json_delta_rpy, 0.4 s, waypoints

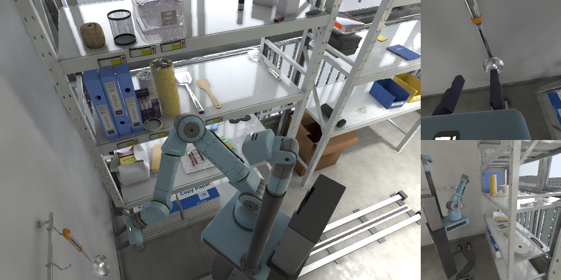R 380 458 1057, 44 78 -45, 87 -50 -2, 50. Base. Camera -160 578 2036, 43 -54 -72, -78 -63 0

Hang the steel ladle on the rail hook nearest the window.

{"done": true}
